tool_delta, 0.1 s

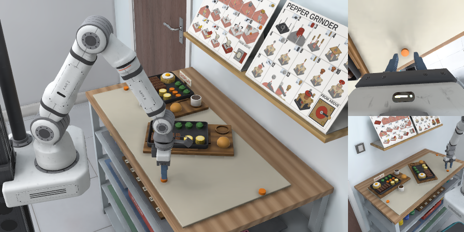R -31 1060 1219, 1 100 0, -5 0 -100, 43. Base. Camera 1968, 0 55 83, 100 0 0

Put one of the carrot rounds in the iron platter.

R499499507 B500500500
